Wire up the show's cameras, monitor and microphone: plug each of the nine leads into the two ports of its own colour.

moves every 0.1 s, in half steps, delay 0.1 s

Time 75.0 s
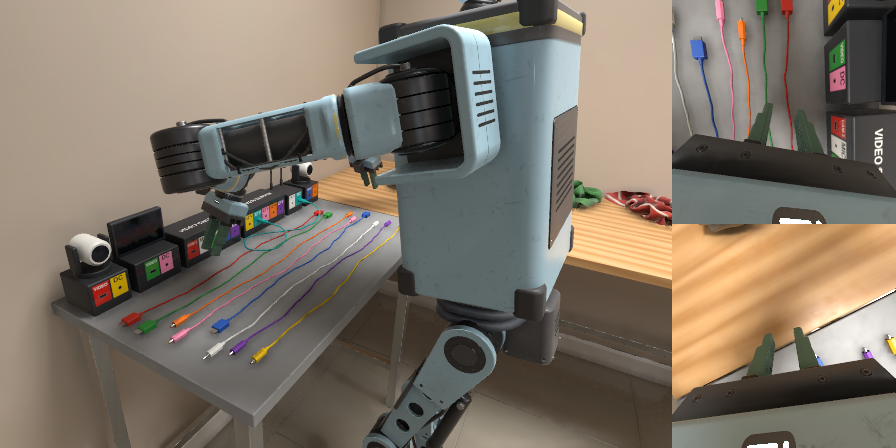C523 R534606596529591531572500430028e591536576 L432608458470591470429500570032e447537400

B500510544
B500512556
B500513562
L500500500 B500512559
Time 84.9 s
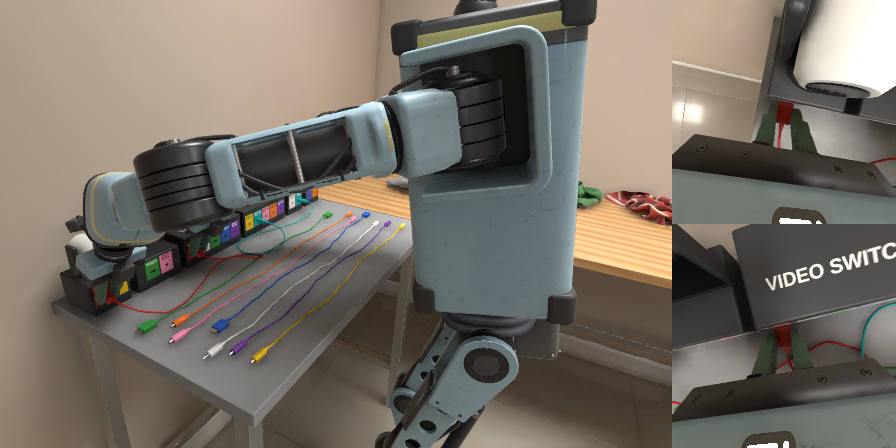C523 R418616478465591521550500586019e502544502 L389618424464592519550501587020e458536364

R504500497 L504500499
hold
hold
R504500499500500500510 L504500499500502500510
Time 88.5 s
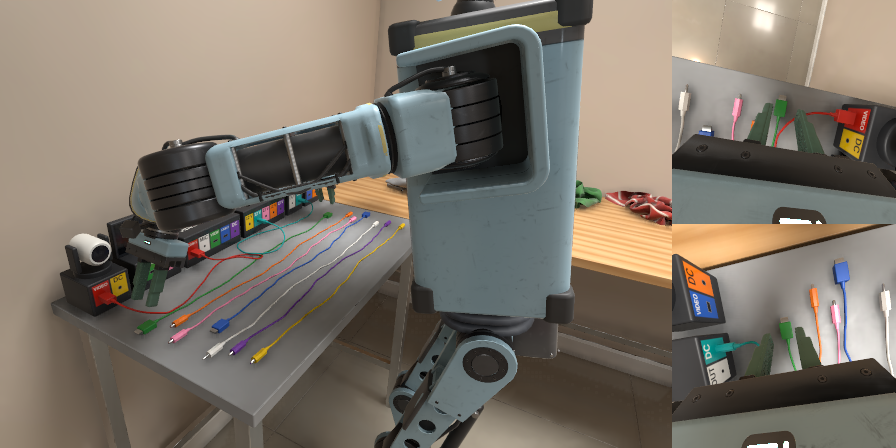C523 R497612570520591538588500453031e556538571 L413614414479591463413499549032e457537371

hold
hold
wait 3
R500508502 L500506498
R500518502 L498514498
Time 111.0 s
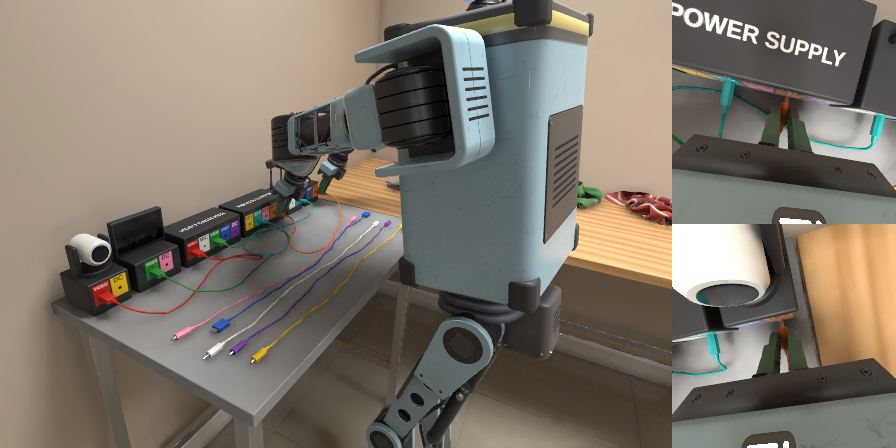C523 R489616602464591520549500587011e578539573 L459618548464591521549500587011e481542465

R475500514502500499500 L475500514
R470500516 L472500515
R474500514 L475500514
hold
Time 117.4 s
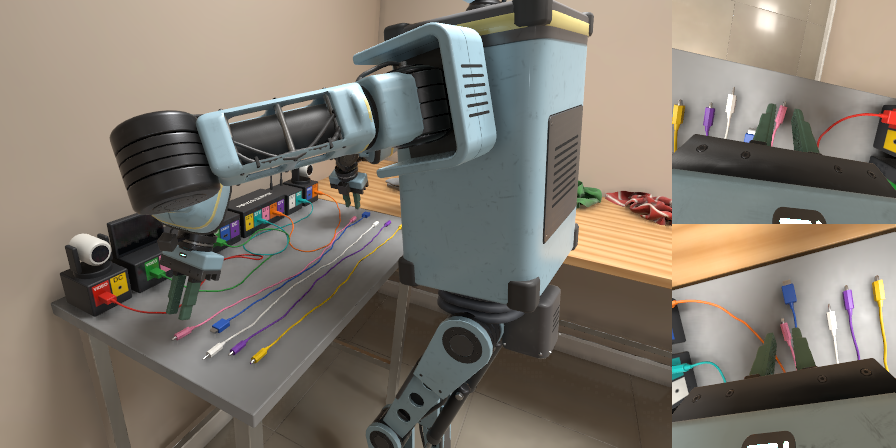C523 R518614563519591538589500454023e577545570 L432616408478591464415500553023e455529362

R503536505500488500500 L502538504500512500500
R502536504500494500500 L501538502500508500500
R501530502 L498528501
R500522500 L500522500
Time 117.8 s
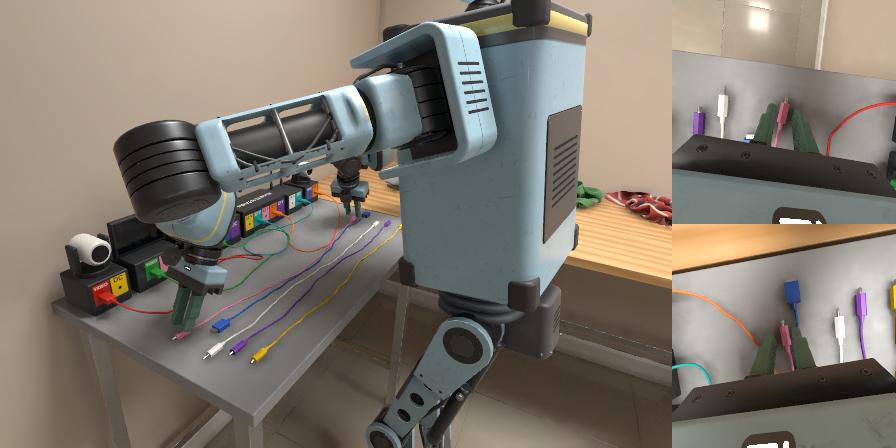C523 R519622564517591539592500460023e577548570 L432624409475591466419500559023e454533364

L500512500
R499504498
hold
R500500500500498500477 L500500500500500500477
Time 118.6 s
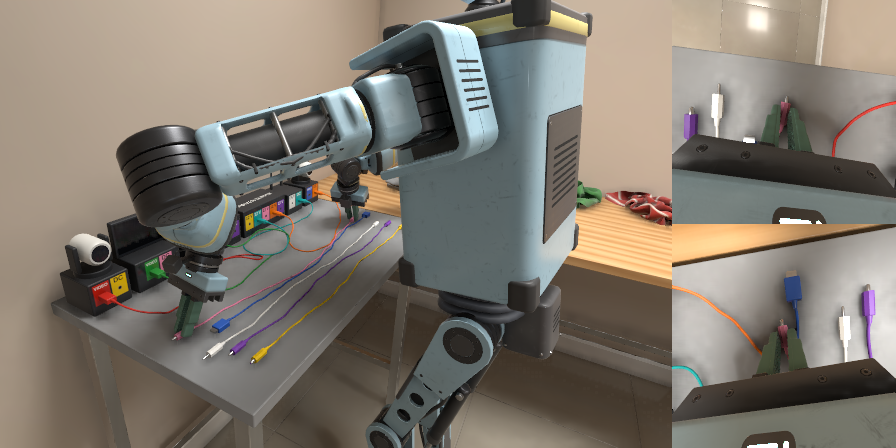C523 R519624564517591539592500461011e577548569 L432626409475591466419500559011e454533365

hold
R500488500500498500500 L500488500500502500500
R497476499500496500500 L500476500500504500500
R488462495500486500500 L498464508500514500500e501478490
R480454488500476500500 L495460516500524500500
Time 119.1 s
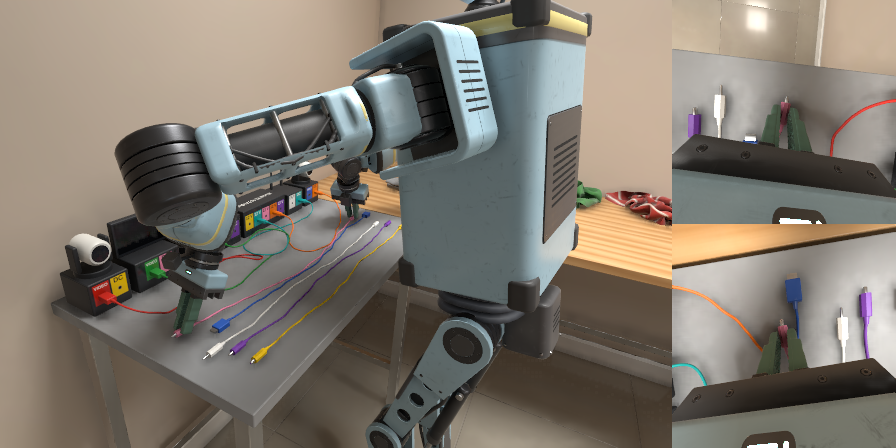C523 R518620564516591539593500463011e577546570 L432623409474591466421500561011e455531363

R471450484500470500500 L491460525500530500500
R466458480499466498500 L493468529500534500500
R459462475500464500500e478474501 L491466533500536500500
R455470472500464500500e474476498 L491468533500536500500
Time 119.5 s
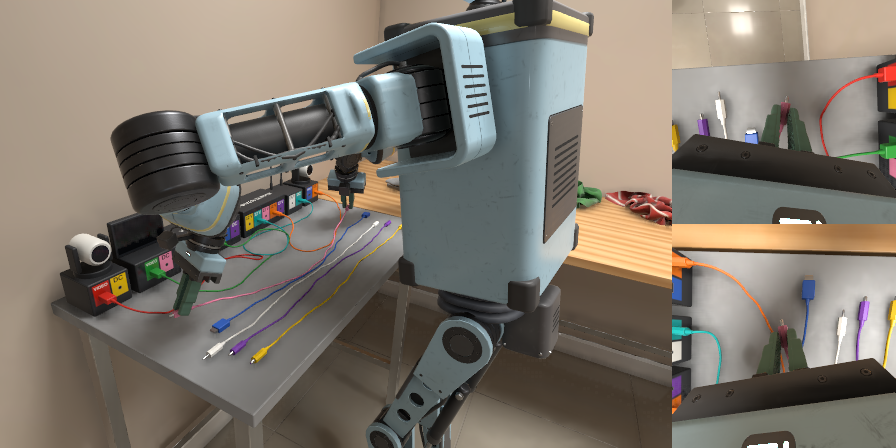C523 R512610560506591542599500486011e574541571 L431615415467591474438500578011e455528362

R452484471500464500500e470486491 L491474537500536500500
R447494470500462500500 L488482541500536500500
R444498469500462500500 L486490544500536500500
R443498467498464501500 L487496546500536500500
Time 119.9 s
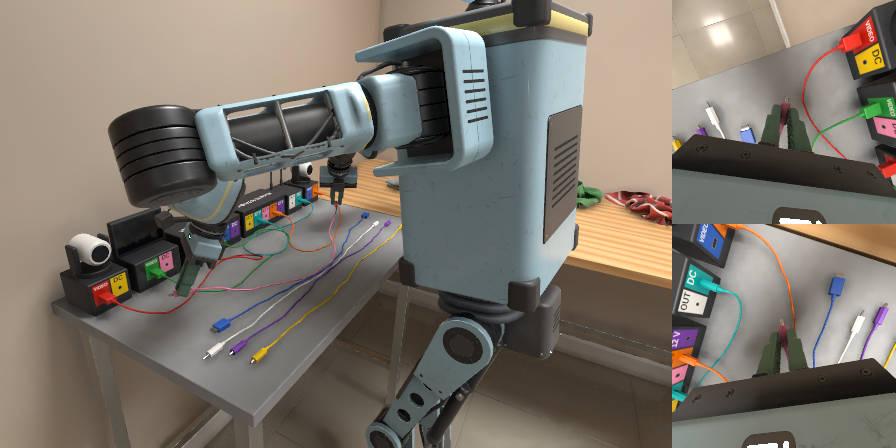C523 R501607554495591542599500513011e567539568 L428610423461591483461500592011e454527364

R445498466498464501500 L487498546500536500500
R445498466501464502500 L487498546500536500500e491494516
R447498465501464502500 L487498546500536500500
R445498466500462500500e469490481 L487498546502536499500
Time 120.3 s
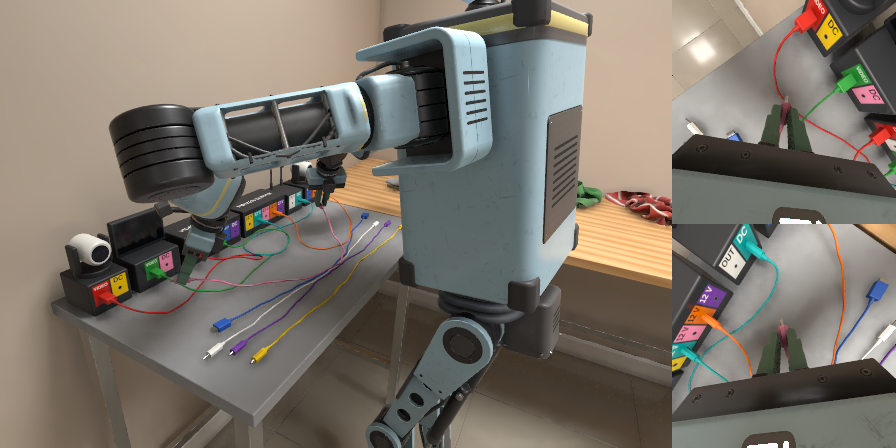C523 R489607546483591539592500539011e560538564 L425609433458591494487501599011e452526368

R446498468500462500500e469488481 L488500545502536499500
R445498466500464500500 L487498546501536502500
R447500465498464501500 L487498546500536500500
R446502468498464501500 L487500546500536500500
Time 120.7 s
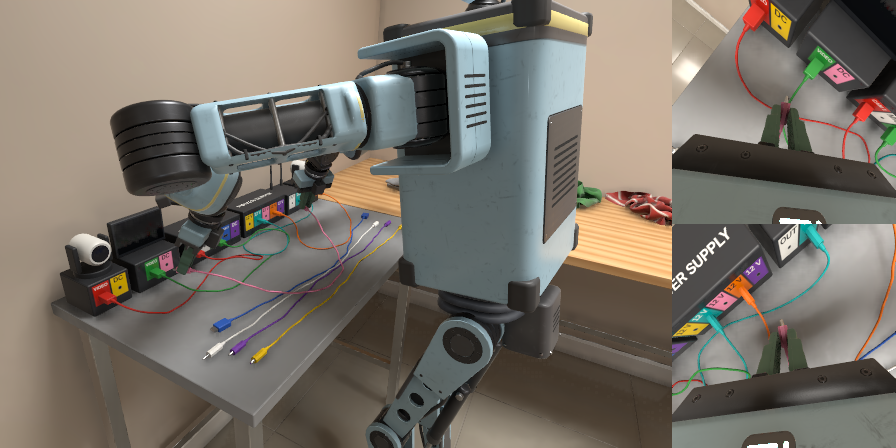C523 R477607539474591533578500563011e554537559 L423609443458591506514500599011e450526371

R444514481500464500500 L481512545500534500500
R443526492501464502500 L475526541500534500500
R447536504501466502500 L467538536500532500500
R453534510501472502500 L466536530500528500500e491506530
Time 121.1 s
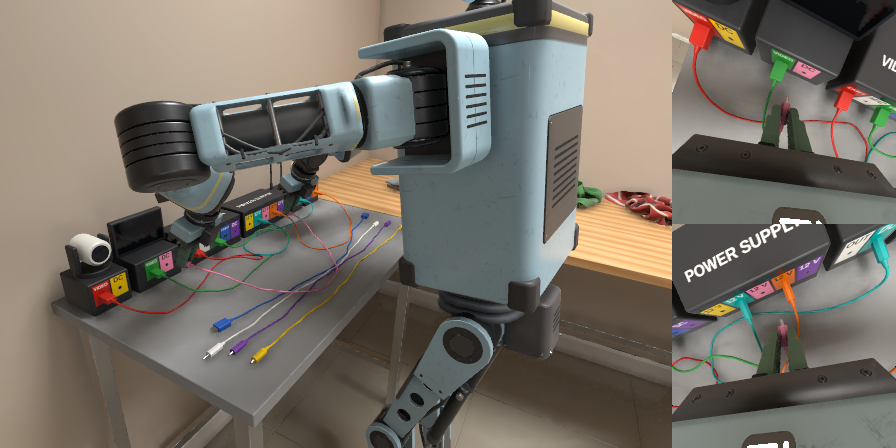C523 R465611536466591524558500581011e549539554 L418613452461591516539500592011e449528377

R467524511500482500500 L472526520500518500500
R482512508500492500500 L482512512501508502500
R491504505
hold
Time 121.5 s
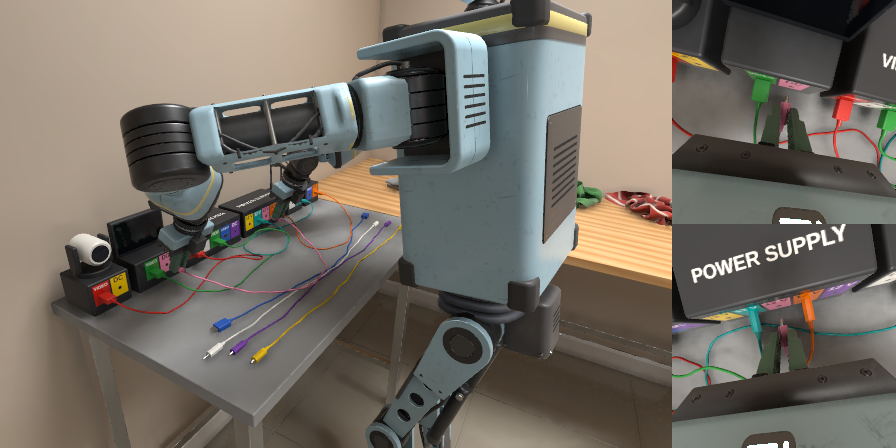C523 R459615538464591520549500587011e547541551 L413618456463591520549500587011e448529380

hold
hold
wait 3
R497498504500498500500e497492499 L496502502
R492500507 L496502505
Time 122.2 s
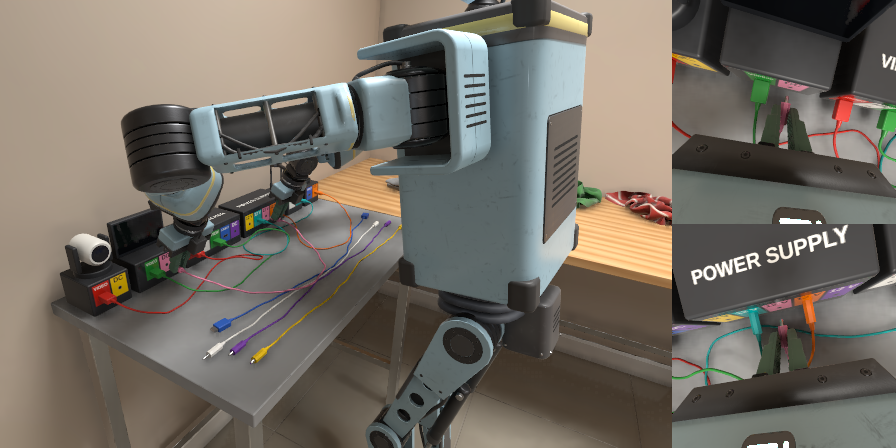C523 R459616538463591520549500587011e547541551 L413618456463591520549500587011e448529381

R488500507500498500500 L496502505
R489502506 L494502506
R489498508 L489500506
R486498508 L486498508
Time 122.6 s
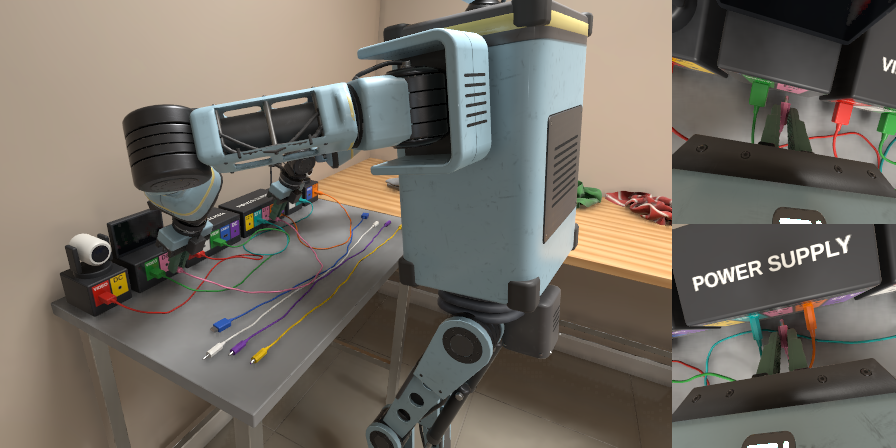C523 R456616539463591520547500588011e546540549 L412618457463591520549500587011e448529382

R482500510 L483498511
R479500512 L480498513
R475500513 L474500514
R471500514 L470500516
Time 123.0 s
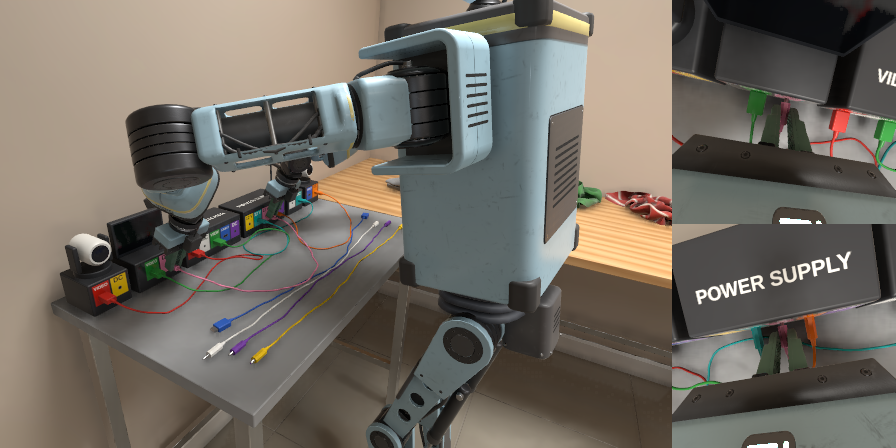C523 R454616541464591520547500588011e544541546 L409618459464591520549501587011e447530385

R474500512 L472500515
hold
L479500512504500503500
hold
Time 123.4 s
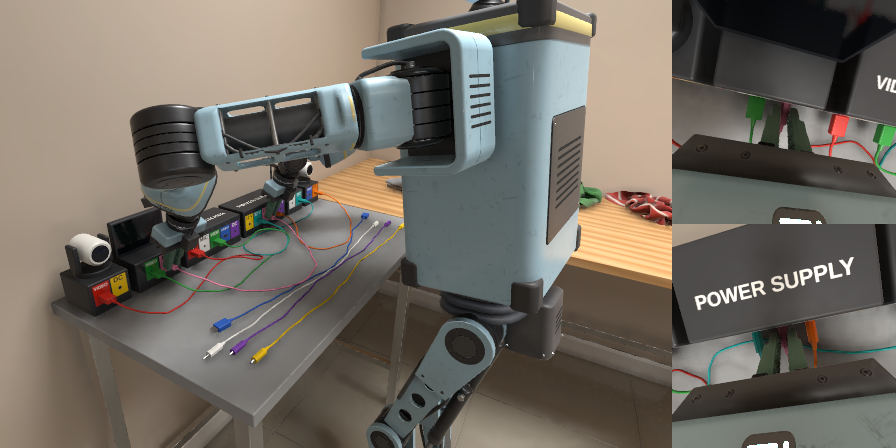C523 R453616541466592519548499588011e543541544 L408618459465592519549501587011e447530386

hold
R484498509 L484500509
R489498506 L491500505
R496498502 L498500501
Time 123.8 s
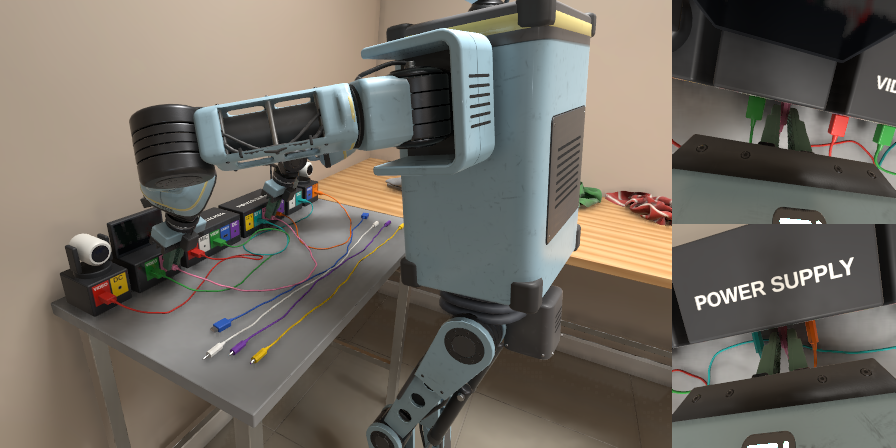C523 R453616541466592519548499588011e543541546 L408618459465592519549500587011e447530385

R502498499 L504500498
R502498499 L504500498
R502498499
hold
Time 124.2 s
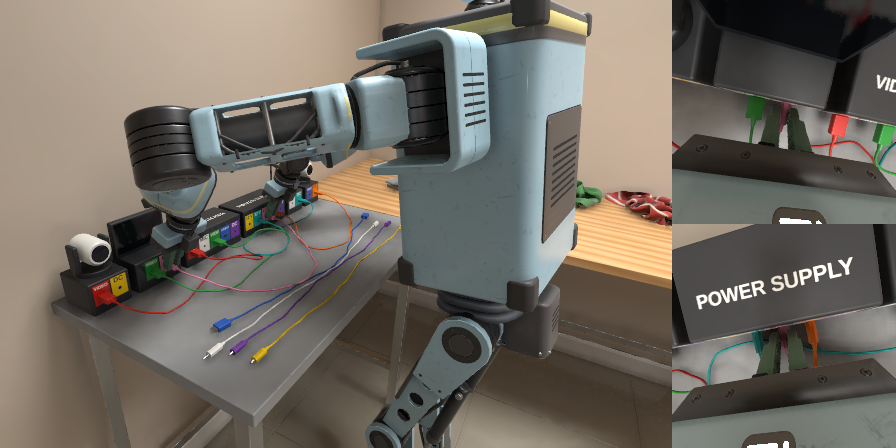C523 R453616541464591520547500588011e544541547 L408618459464591521549500587011e447530384

hold
R502498499500500500510 L504500498500500500510
R502498499500500500508 L504500498500500500507
hold
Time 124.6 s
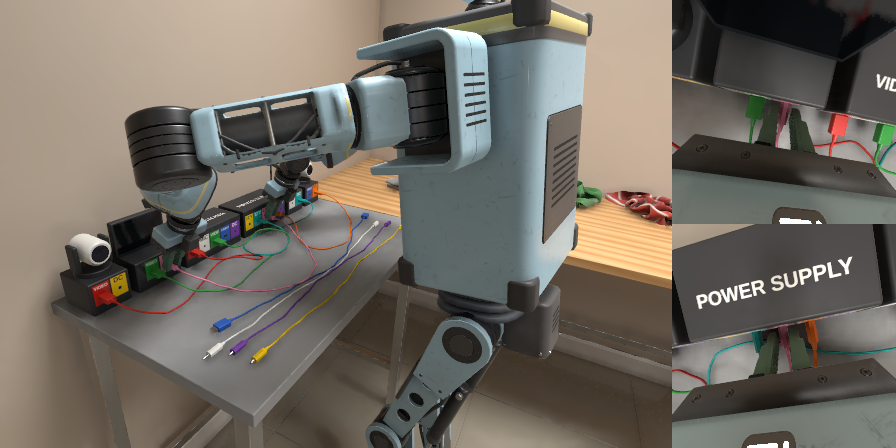C523 R453616541463591520547500588019e544541547 L409618459463591521549500587018e447530384

hold
R502494499 L504494498
R507484496 L507482496
R518470495500508500500e508476523 L513470491500492500500
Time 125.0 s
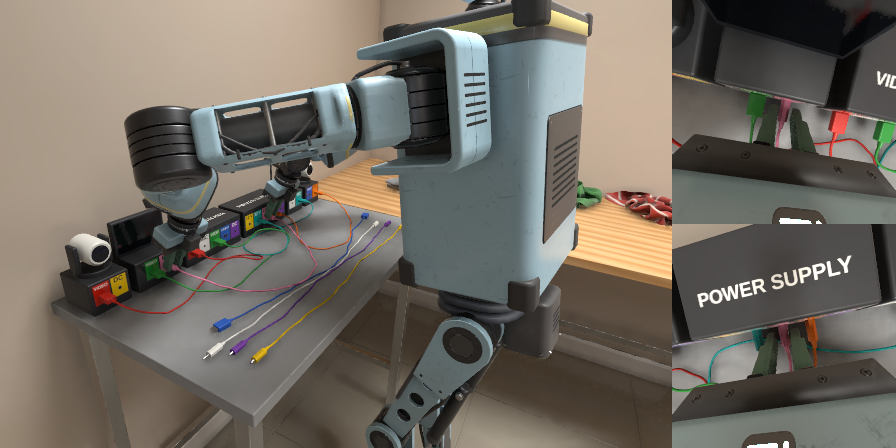C523 R454614541463591520547500588019e545540548 L409617458463591521549500587018e448529382

R533458498500518500500e515470531 L521462484500482500500e501480481
R547460502500526500512e522474536 L527464478500472500513
R556466510500534500500e526480536 L527472474500466500500
R564482517499538498500e530490534 L529484470499464498500
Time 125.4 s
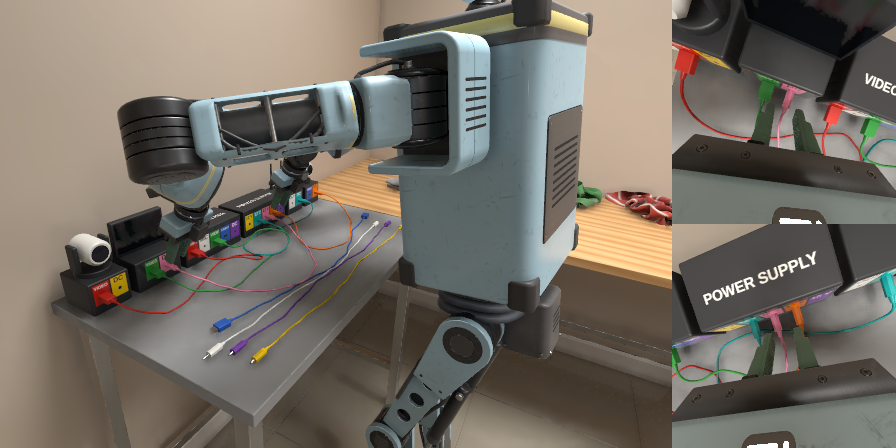C523 R463606541467591527563500578031e549535555 L415610454460591514532500595031e448526379

R563488527499538498500e532494533 L529484470500462500500
R563496532500536500500e533498530 L529486470500462500500
R564502533500536500500e533502527 L530494467498462501500
R565502535500538500500e535502526 L529498466498462501500
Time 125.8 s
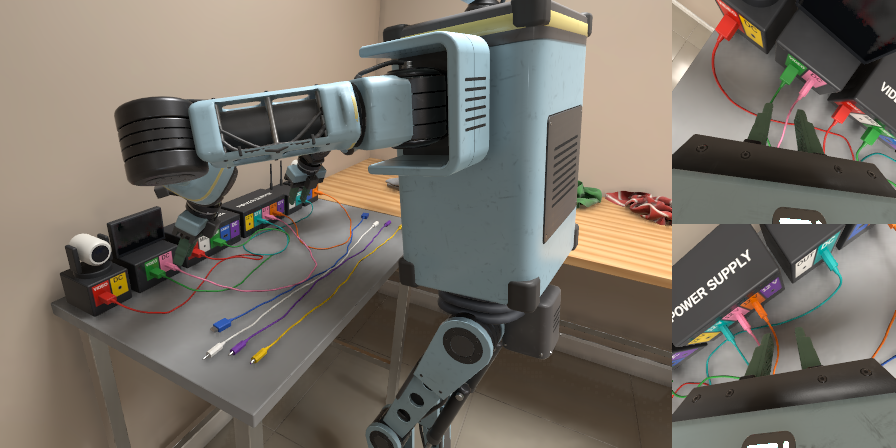C523 R477605547475591535582500558031e557535562 L421607447458591502504500600031e449526376

R563504536499538498500e534502525 L531502465500462500500
R565504535499538498500e534504525 L531502465500462500500
R563502536500538500500e535504522 L531502465500462500500
R565504535500538500500e537504521 L531504465500462500500
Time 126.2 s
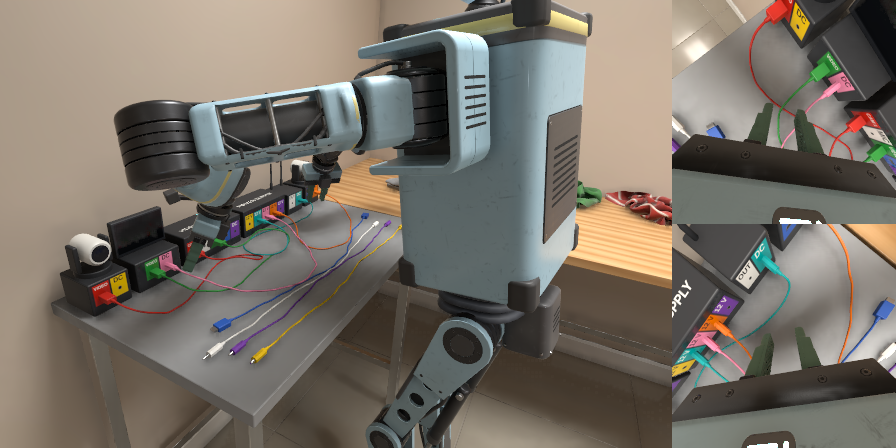C523 R491605555486591540595500532031e564535568 L428607440459591490476500597031e449527375

R565502535500538500500 L532502467500462500500
R564504533499536498500 L532504467499462498500
R564502533499536498500 L531502465500462500500
R564502533500538500500 L531502465500462500500
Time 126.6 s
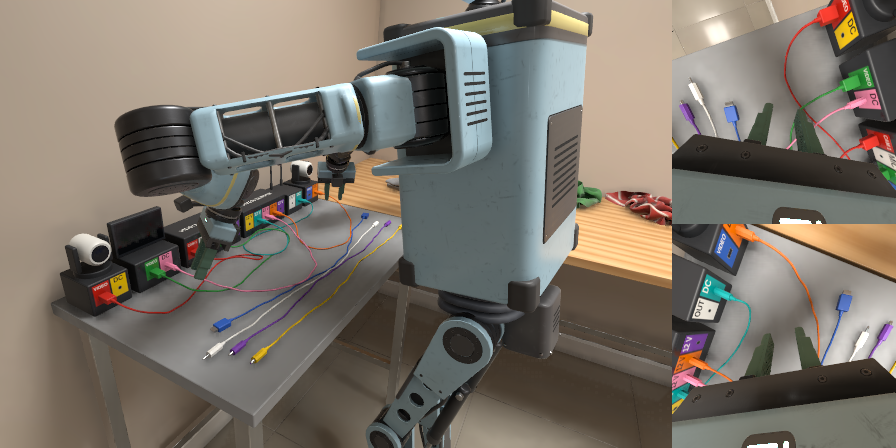C523 R505606562498591542600500505031e573536572 L434608432464591479449500586031e450529373

R564502533500538500500e539500517 L532502467500464500500
R564504533501538497500e538498516 L532504467500464500500
R564506533501538497500e540500515 L534506466499462498500
R562512530500538500500e541506512 L535512465500462500500
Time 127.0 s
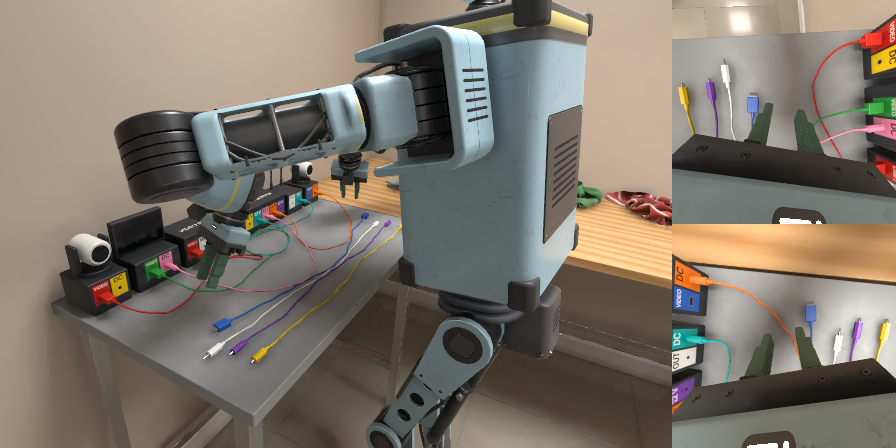C523 R519607569510591541597500477031e582537575 L441609425471591470428500569031e451530371

R557522528500536500500e539510508 L538522461500462500500
R547526524500530500500e530512504 L534526466500468500500
R534522516500524500500 L525522475499478498500
R518514508500514500500 L515514485500486500500
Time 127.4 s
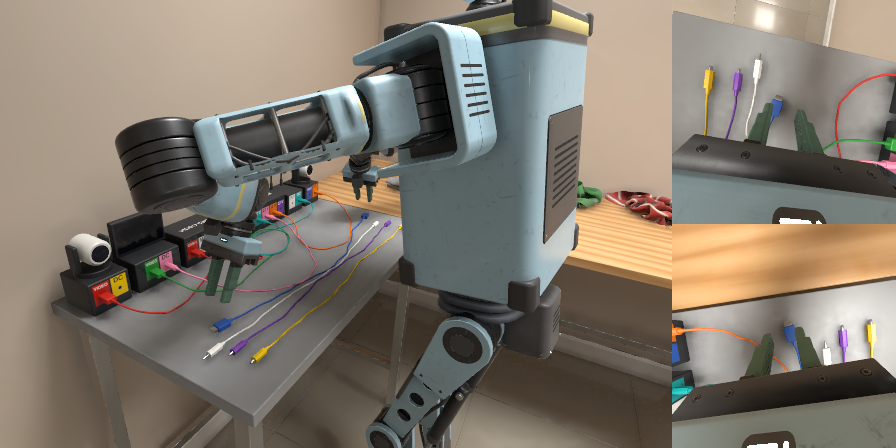C523 R529611574519591538590500455031e589539576 L448613418479591464414500550031e453532368

R507506505 L506506494500494500500
hold
hold
hold
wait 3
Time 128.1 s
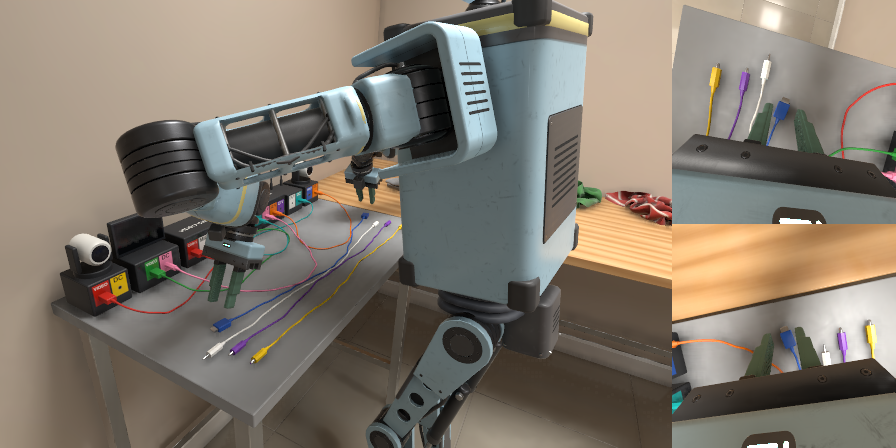C523 R530612575519591537589500454031e589539577 L449614417480591463412500548031e453532368

R498508496500496500500 L500508500500506500500
R496516493500490500500 L500516500500512500500
R496528489500482500500 L502526499500518500500
R496534489500478500500 L500532500500520500500
R499538494500482500500 L500538500500516500500
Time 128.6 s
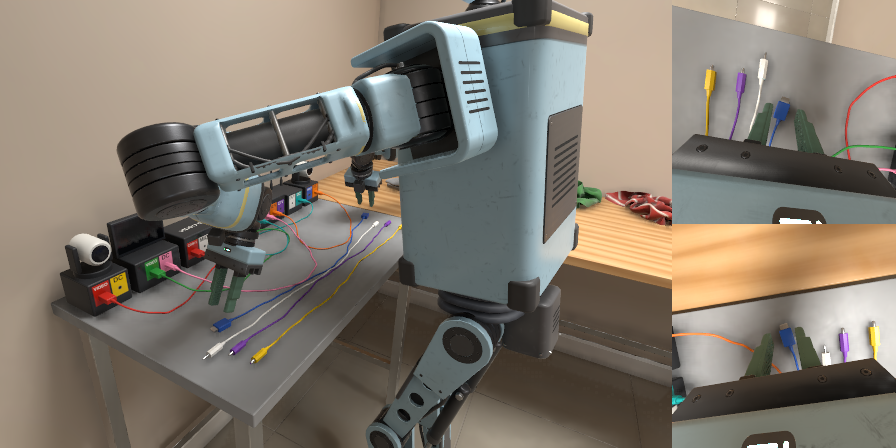C523 R529616573516591539593500462031e589542576 L449618417476591465418500557031e453534368

R497536499500490500500 L498538501500510500500e497510511
R498532501500494500500 L499532498
R500524500 L497520499
R500510500 L500510500
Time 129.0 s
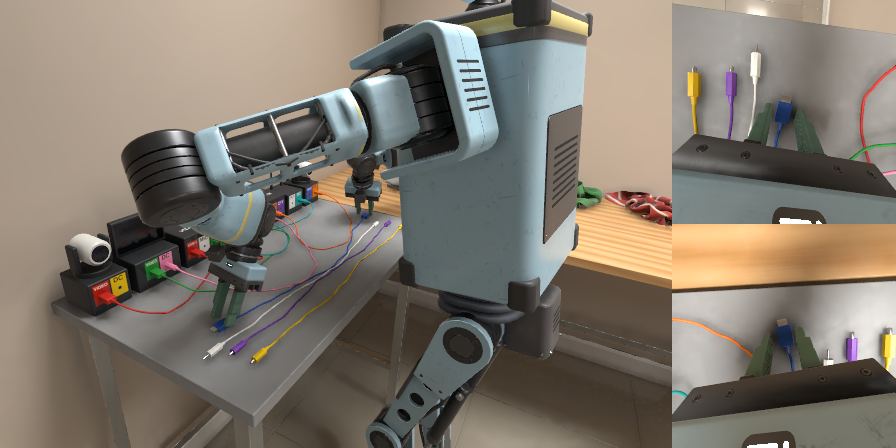C523 R529624573513591540595500469031e588545575 L449625417474591467421500562031e453536370

hold
hold
R500500500500500500469 L500500500500500500469
hold
